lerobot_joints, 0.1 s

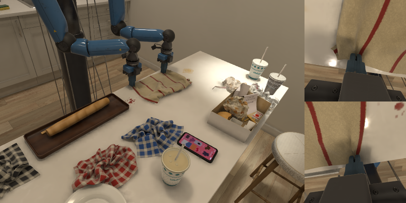R joints -45 9 89 0 -98 46, 372 79 933, 1 0 -100, -1 -100 0, 2. L joints 20 -4 104 0 -100 -21, 393 331 934, 0 0 -100, -1 -100 0, 2. Torso joints 838. Base. Camera 1045 -562 1560, -49 61 -63, 73 68 9
{"right_j1.pos": -45.4, "right_j2.pos": 9.3, "right_j3.pos": 88.6, "right_j4.pos": -0.3, "right_j5.pos": -97.6, "right_j6.pos": 45.6, "right_grip.pos": 2, "left_j1.pos": 20.4, "left_j2.pos": -3.6, "left_j3.pos": 103.7, "left_j4.pos": 0.1, "left_j5.pos": -100.0, "left_j6.pos": -20.7, "left_grip.pos": 2, "t1.pos": 837.6, "forward.pos": 0.0, "left.pos": 0.0, "turn_left.pos": 0.0}

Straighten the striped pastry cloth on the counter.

{"right_j1.pos": -45.3, "right_j2.pos": 9.5, "right_j3.pos": 88.0, "right_j4.pos": -0.2, "right_j5.pos": -97.3, "right_j6.pos": 45.6, "right_grip.pos": 0, "left_j1.pos": 20.2, "left_j2.pos": -3.5, "left_j3.pos": 103.2, "left_j4.pos": 0.2, "left_j5.pos": -99.7, "left_j6.pos": -20.5, "left_grip.pos": 0, "t1.pos": 837.3, "forward.pos": 0.0, "left.pos": 0.0, "turn_left.pos": 0.0}
